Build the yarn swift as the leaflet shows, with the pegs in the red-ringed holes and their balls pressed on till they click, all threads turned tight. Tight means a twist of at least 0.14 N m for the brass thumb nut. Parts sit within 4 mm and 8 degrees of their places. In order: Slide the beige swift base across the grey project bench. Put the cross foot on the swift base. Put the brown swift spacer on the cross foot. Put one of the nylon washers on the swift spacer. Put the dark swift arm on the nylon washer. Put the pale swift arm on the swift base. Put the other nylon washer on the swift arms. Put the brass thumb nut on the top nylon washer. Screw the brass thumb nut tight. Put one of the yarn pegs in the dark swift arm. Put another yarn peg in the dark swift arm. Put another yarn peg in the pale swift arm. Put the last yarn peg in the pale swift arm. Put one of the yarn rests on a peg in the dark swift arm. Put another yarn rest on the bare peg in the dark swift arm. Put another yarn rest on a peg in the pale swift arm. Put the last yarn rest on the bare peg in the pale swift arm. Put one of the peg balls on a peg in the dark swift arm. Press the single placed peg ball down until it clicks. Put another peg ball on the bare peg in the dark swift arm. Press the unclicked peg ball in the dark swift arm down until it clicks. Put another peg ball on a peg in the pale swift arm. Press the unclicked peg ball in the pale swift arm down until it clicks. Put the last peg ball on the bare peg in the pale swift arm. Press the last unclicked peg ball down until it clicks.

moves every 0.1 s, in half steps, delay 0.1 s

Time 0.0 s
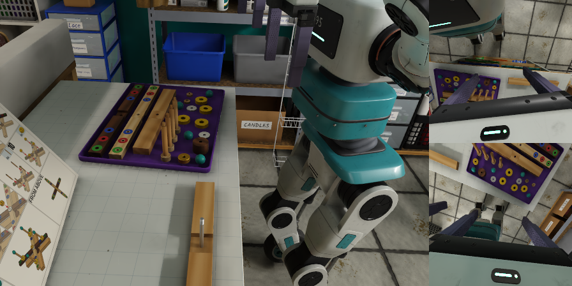C535 R526562482500600500479500598128e527509556 L539572420500600500521500402128e562517349

hold
R500496500 L500496500
R500484500e500484500 L500484500e500484500
R500476500e500474500 L500476500e500474500
R500480500e500476500 L500480500e500476500
R500492500
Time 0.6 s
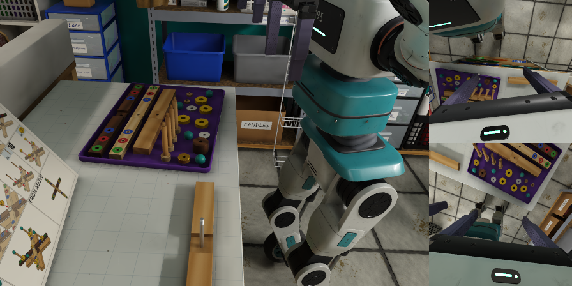C535 R526558482500600500479500598128e527505555 L539568420500600500521500402128e562513350

hold
L500500500
hold
hold
B499500498
B492500489
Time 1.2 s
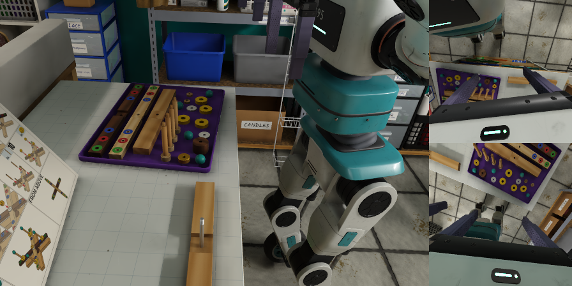C535 R526558482500600500479500598128e527505556 L539568420500600500521500402128e562513350

B480500475
B467501459
R507498504 B457502446
R505498503 L504498502 B450503437
B446503432
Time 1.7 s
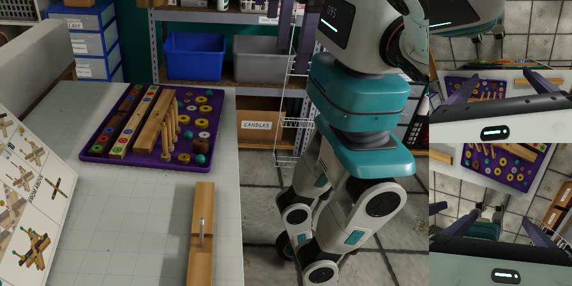C535 R544558494500600500493500600128e561505569 L548568431500600500507500400128e562513360

B445504431
B447504434
B452503440
B461502450
B472501463
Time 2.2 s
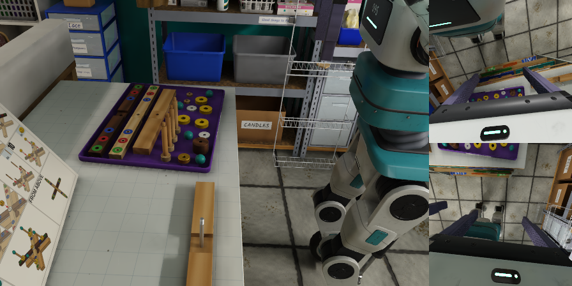C535 R582558509500600500518500598128e614505578 L570567447500600500482500402128e566513374

B484500479
B497500493
R494502499 L496502498 B511500498
R494502499 B526500497
B539500494
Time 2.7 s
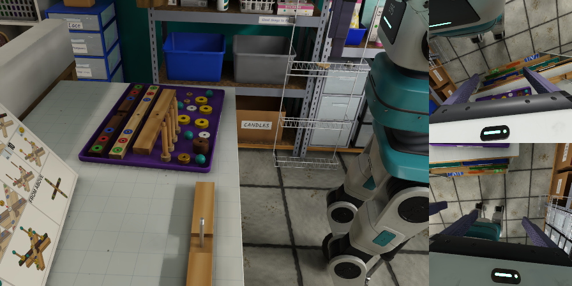C535 R588558512499600500523500597128e618505579 L573567451499600500477500403128e561513378

B549500491
B556499489
B559499489
B559499489
B556500490
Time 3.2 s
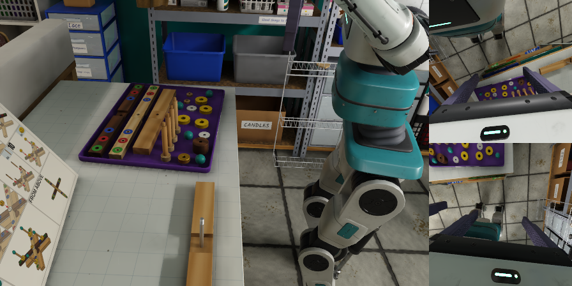C535 R561558521500600500527500596128e593505588 L544568461500600500473500404128e529513389

B549500491
B538500493
B525499496
B511500498
hold
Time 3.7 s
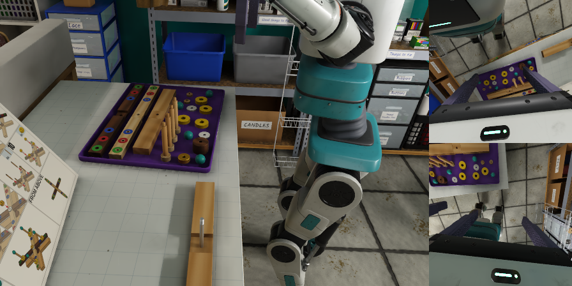C535 R541558529500600500529500596128e578505593 L522568469500600500471500404128e509513396

hold
hold
hold
hold
hold
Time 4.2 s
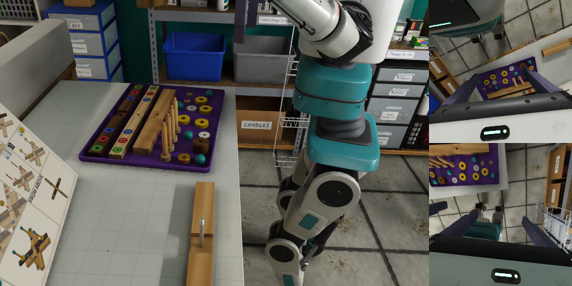C535 R542558529500600500529500596128e579505593 L523568469500600500470500404128e510513396

hold
L500500500500498500500
L496500500504492497500
L491498500507484495500e495520484
L485496499509474491500e489534478
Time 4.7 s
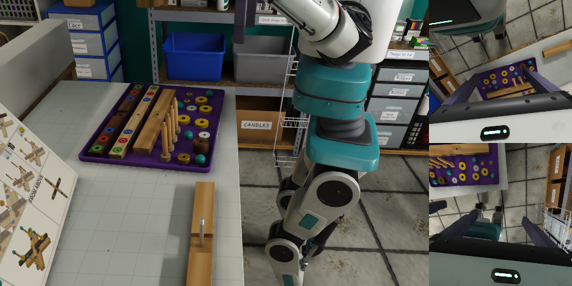C535 R542558529500600500529500596128e579505593 L522567469502600503477503403128e509515394

L478496495513462489500e491542470
L471498491515452485500e495550459
L463500485517442482500e498560452
L455502478517432477500e504570446
L447506468515422472500e516570440
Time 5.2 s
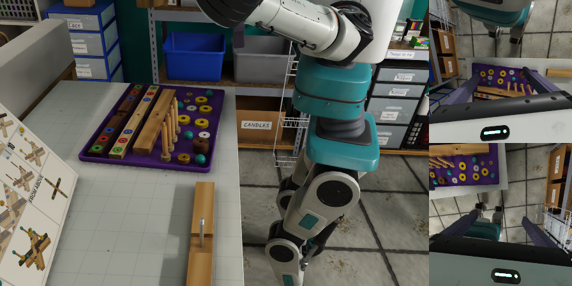C535 R542558529500600500529500596128e579505593 L513567465512597520527517405128e508530382

L441512453512414468500e527574435
L438518438507406465500e538574432
L437526422503398463500e552568432
L439534406498394461500e565556433
L445540390495390459500e577544435
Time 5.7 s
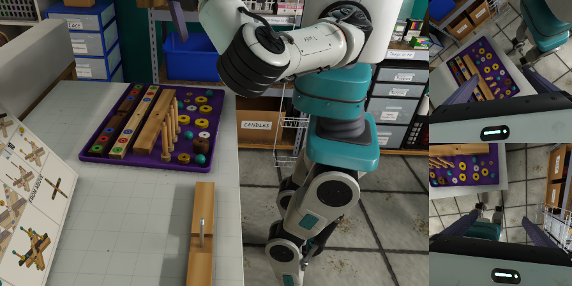C535 R542558529500600500529500596128e579504593 L496573447516590541594499466128e521549363

L455542375490388459500e589528438
L466540362485388460500e594512446
L480534354481388463500
Re498500499 L495528350478390464500e593484465
L508520353475396466500e587470476
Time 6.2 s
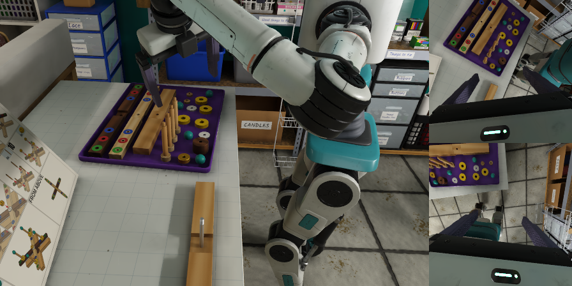C535 R542558529500600500529500596128e578505593 L489583410505591540570468564128e546551350

L516510350470396471500e585452484
L525494364471406478500e576446493
L529484382473416483500e561448500
L527476397473426486500e551444506
L526472412474436489500e542444511
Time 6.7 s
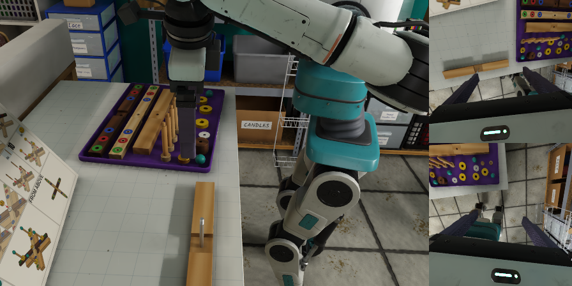C535 R542558529500600500529500596128e578505593 L495581374499599517488483598128e565537348

L524470429477446492500e532452512
L519472447481458497500e525460513
L514478460485470499500e517468511
L510484473489480499500e510478507
L505492487494490499500
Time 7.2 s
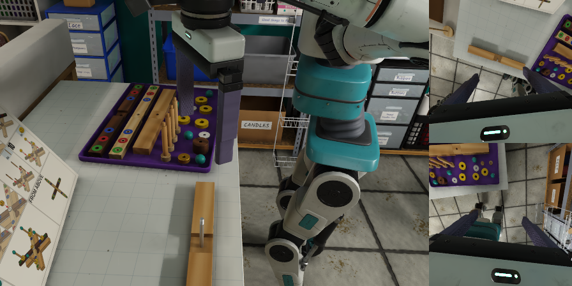C535 R542558529500600500529500596128e578505593 L500574360500600501453499588128e572527351

L502498496
hold
hold
L500492500500496500500
L500488500500492500500e503480508
L500512500501482498500e510472512
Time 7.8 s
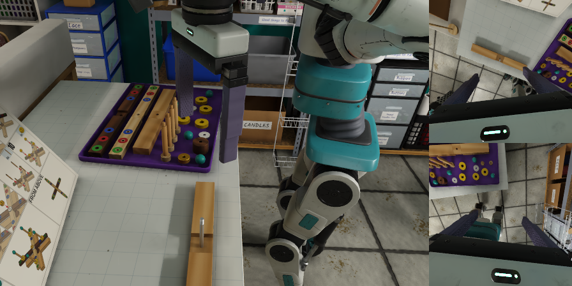C535 R542558529500600500529500596128e578505593 L500573360500600500450500586128e572525352

L498542499502474501460e510486507
L498558499502468501460
L498562499500466500460
L499562497500466500460
L499562497500466500460
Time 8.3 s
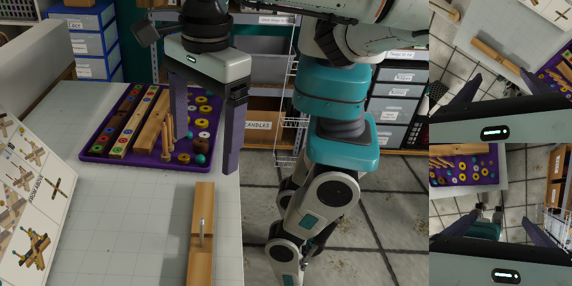C535 R542558529500600500529500596128e578505593 L499585360500600500428500570089e574523353

L499560497500466500500
L500562500500466500500
L500562500500466500500
L498560499499466502500
L499560497499466502500
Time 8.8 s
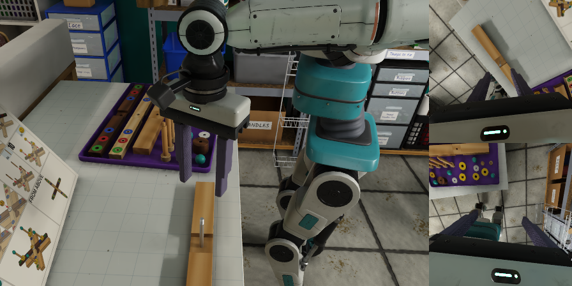C535 R542558529500600500529500596128e578505593 L499601359500600501411500546058e573523353

L501560498500466500500
L499562497500466500500
L498562499500466500500
L498560499500470500500e480514494
L499558497500474500500e483518493
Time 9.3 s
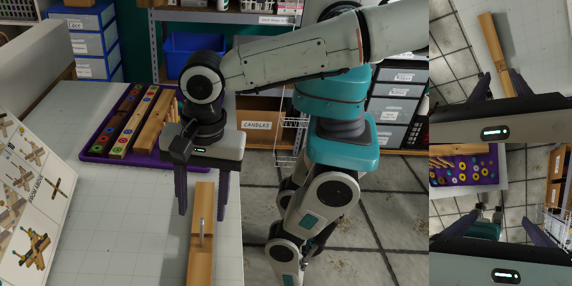C535 R542558529500600500529500596128e578505593 L499619359500600501401500512058e568525352

L498550499500484500500
L500538500
L500520500
hold
hold
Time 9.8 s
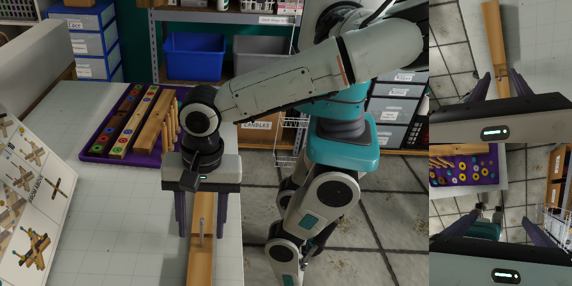C535 R542558529500600500529500596128e578505593 L499629358500600501400500502058e565528351

hold
L500512500
L500526500
L499538502
L499542502
L502536501
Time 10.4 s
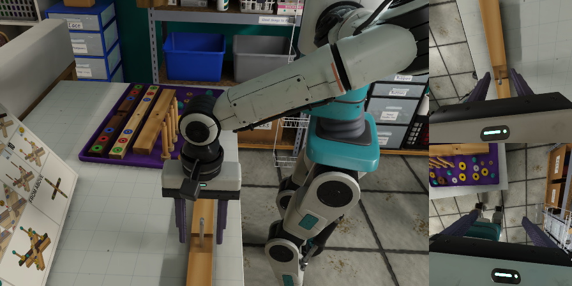C535 R542558529500600500529500596128e578505593 L499636359500600501400500502058e562530350

L502528501
L501516498
hold
hold
L499498502499500502460
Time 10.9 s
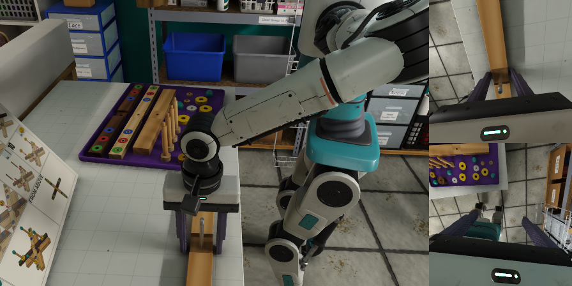C535 R542558529500600500529500596128e578505593 L499641358500600501400500502058e561532350

L499500502499500502460
L500500500500500500460
L500500500501500498460
L497500501500500500490
L493498505500506500490
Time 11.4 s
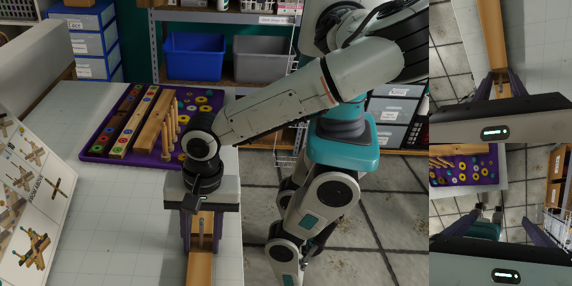C535 R542558529500600500529500596128e578505593 L499641359500600500400500502044e561532350

L485496512500514500490
L472494519500524500500
L464494522500530500500
L462496525500534500500
L460496529502534501500
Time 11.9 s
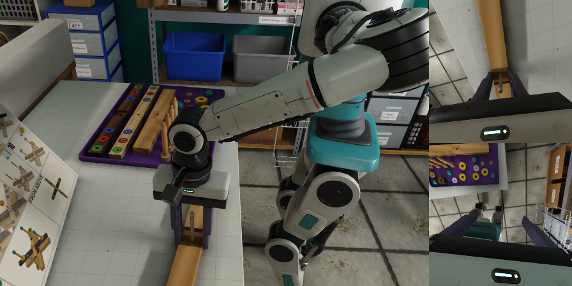C535 R542558529500600500529500596128e578505593 L492640363500600500402500522044e556537349

L460496529502534501500
L460496529499534502500
L458498528499536502500
L458498528500536500500
L461500527500534500500
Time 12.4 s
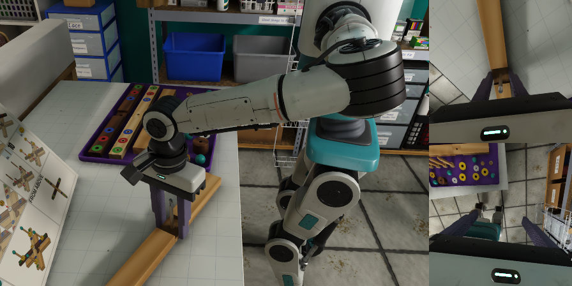C535 R542558529500600500529500596128e578505593 L481640371500600500416500554044e548547350

L465502524499530502500
L472502519501524503500
L479502514500518500500
L489502508
L498500504500502500500
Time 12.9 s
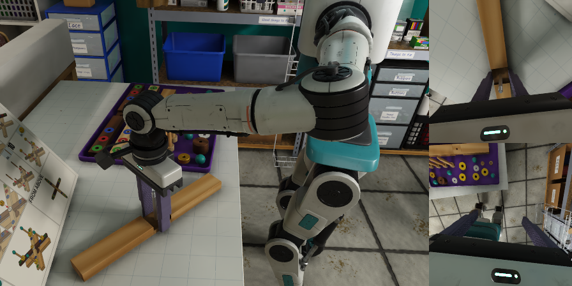C535 R542558529500600500529500596128e578505593 L474641376500600500430500572044e542555351

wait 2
L500498500
hold
L500500500500500500514
hold
L500490500
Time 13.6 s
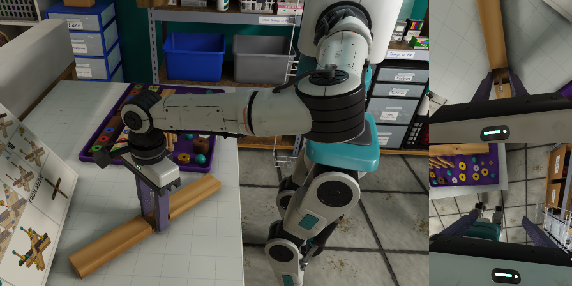C535 R542558529500600500529500596128e578505593 L474641376500600500430500572045e542555351

L500472500
L499448502500502500500
L498422504500504500500
L492408511500510500500
L481404524501520498500
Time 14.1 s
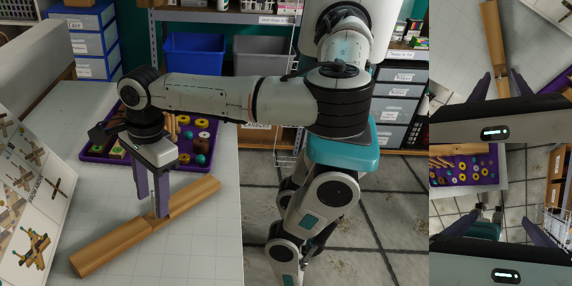C535 R542558529500600500529500596128e578505593 L473624377499600500433499574058e543552351

L472420535501528498500
L468444540500532500500
L468464544498536499500e445532527
L469478547498536499500e445528532
L469490547500536500500
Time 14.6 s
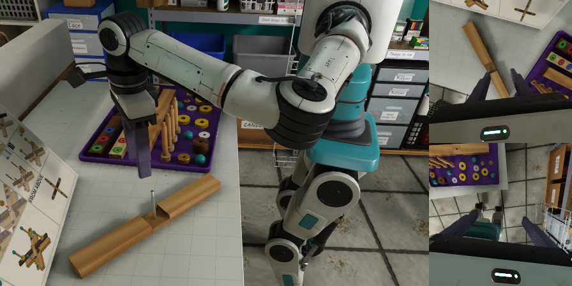C535 R542558529500600500529500596128e578505593 L465609388500600500459500591058e530561357

L471500546500536500500
L474502545500536500496
L478502545500536500500
L479502548502536501500e468504526
L480504546500536500500e472496524
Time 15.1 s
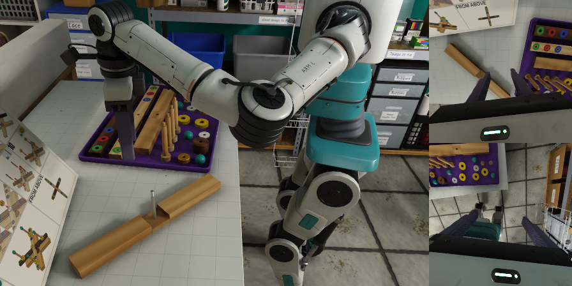C535 R542558529500600500529500596128e578505593 L458610401501600500492500600054e519566365

L480504546500536500500
L482504547502536501500e474498524
L486504547502536501500e477496522
L486502547499536502500e476494524
L488502548500536500500e475492525
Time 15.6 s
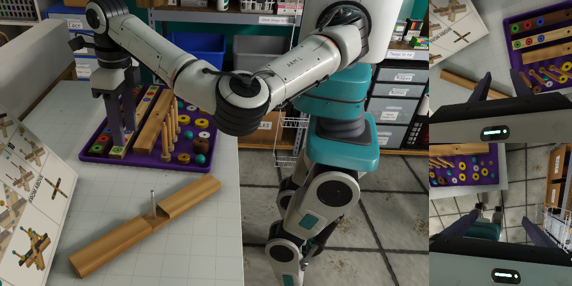C535 R542558529500600500529500596128e578505593 L453611414500600500527500596054e512565372

L490502549500536500500e478494525
L491504547502536501500
L494504546502536501500
L495502547500536500500
L496502550500536500500e479488527
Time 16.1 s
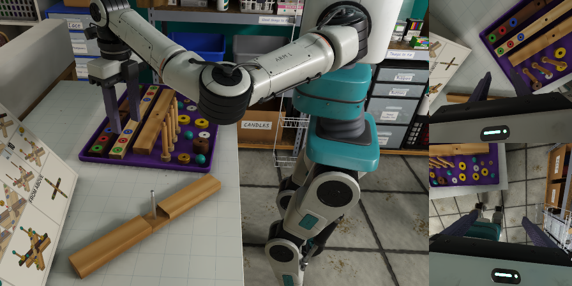C535 R542558529500600500529500596128e578505593 L451611427500600500558500582054e506565380

L499504549500536500500e484486521
L502502548500536500500
L502502551500536500500
L503504549502536501500
L505506550502536501500
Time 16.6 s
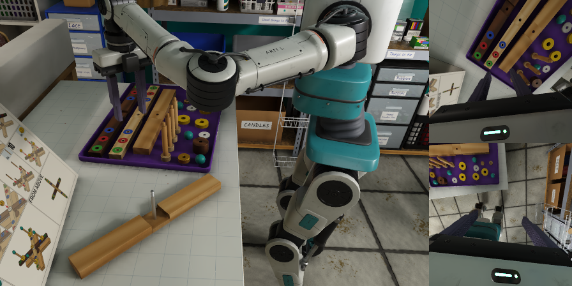C535 R542558529500600500529500596128e578505593 L452612441500600500582500557054e501563387

L508506549500536500500
L510506550500536500500
L511508551500536500500
L513512552500536500500
L514514550500536500500
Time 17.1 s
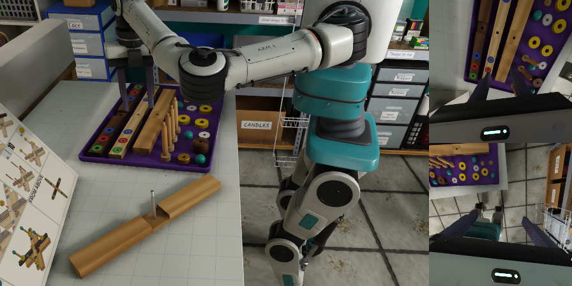C535 R542558529500600500529500596128e578505593 L455615455500600499597500525054e497564396

L516518551500536500500
L518524552501536498500
L519536551503534499500
L518550543502530501500
L514556530500520500500
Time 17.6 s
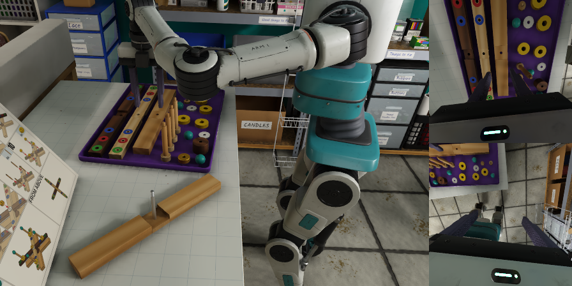C535 R542558529500600500529500596128e578505593 L459623468500600500600500493054e495568403

L506550514500508500500
L500534504
L500514500
hold
hold
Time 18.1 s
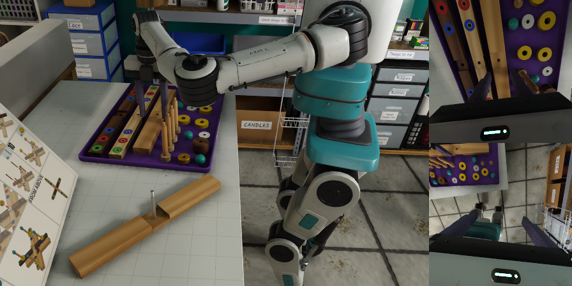C535 R542558529500600500529500596128e578505593 L460631470500600500599500489054e496571404

hold
L500518500
L500536500
L499542502500502500500
L499536502
L500520500
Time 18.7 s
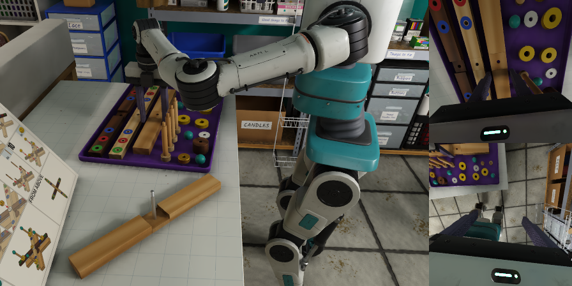C535 R542558529500600500529500596128e578505593 L460637470500600500599500489054e496574405

L500506500
hold
L500500500500500500460
L500500500500500500460
L500500500500500500460
hold
L500500500500500500490
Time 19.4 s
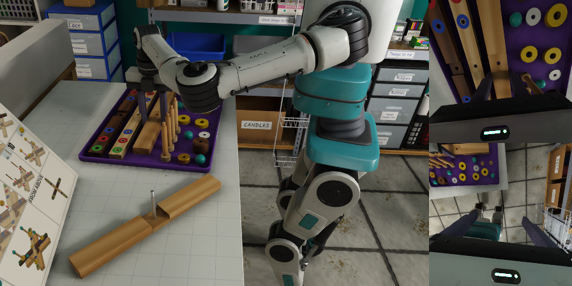C535 R542558529500600500529500596128e578505593 L460639470500600500599500489044e497575405

L500500500500500500490
L500498500500500500490
L500486500
L499472497
L495460488500496500500
L491452475500494500500
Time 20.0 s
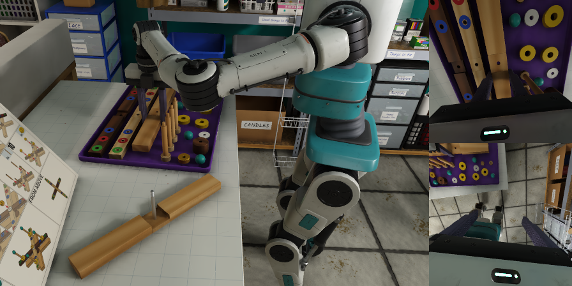C535 R542558529500600500529500596128e578505593 L460635469500600499599500490044e496573404

L482452448500488500500
L475456423503482499500
L474460407503478499500
L476464404500478500500
L482466402498478499500
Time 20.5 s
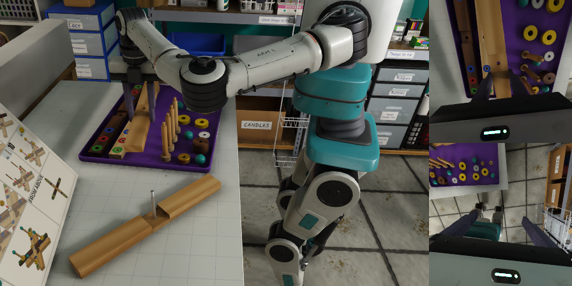C535 R542558529500600500529500596128e578505593 L454623448500600500600500506044e500567390

L487468400500476500500
L493470397500476500500
L498470397500476500500
L504470398500476500500
L509472398500476500500
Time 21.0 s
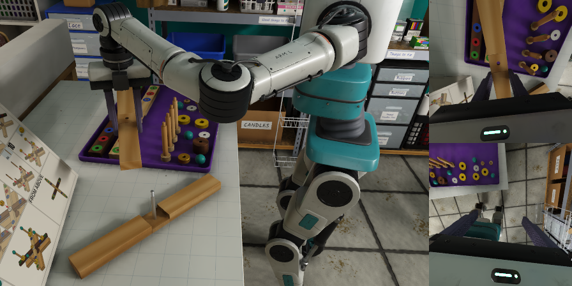C535 R542558529500600500529500596128e578505593 L452615420500600501596500528044e510563375

L516474397498476499500
L522476398498476499500
L527478401500476500500
L533480402500474500500
L541482404500476500500
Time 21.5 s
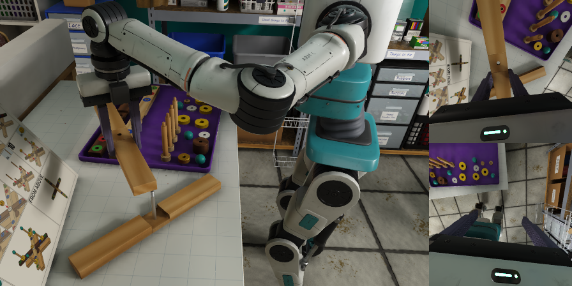C535 R542558529500600500529500596128e578505593 L458609393500600500587499550044e524558361

L545486406500476500500
L551494407500476500500
L554504411498478499500
L547518428500482500500
L538530445500486500500
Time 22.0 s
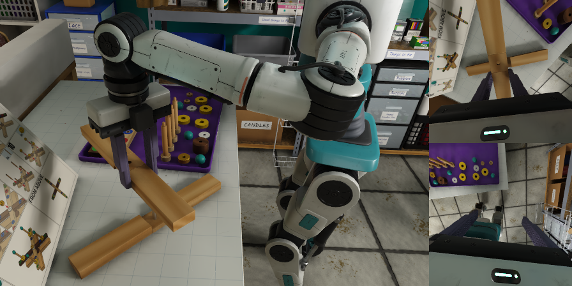C535 R542558529500600500529500596128e578505593 L471609369500600500574500567044e544553351

L523536469498492499500
L508534489
L501520498
L500506500
hold
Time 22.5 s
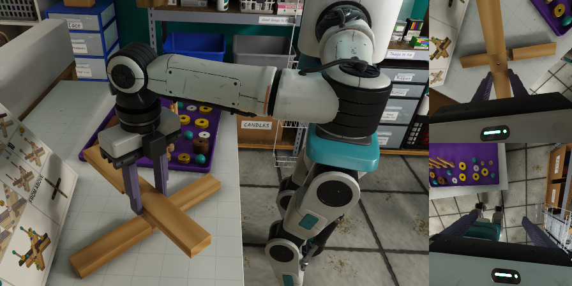C535 R542558529500600500529500596128e578505593 L474616364501600499572500570044e548551349

hold
L507502508
L517506516
L521508520
L521508520
L517508516
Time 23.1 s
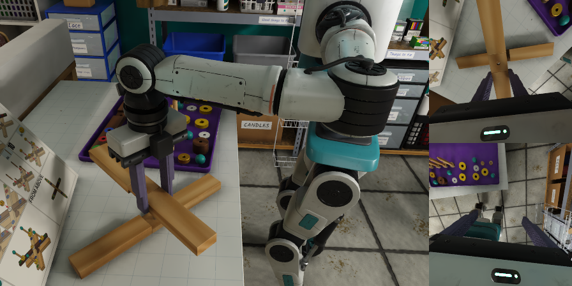C535 R542558529500600500529500596128e578505593 L477618367500600499572500570044e550550349

L511508510
L504506505
hold
hold
hold
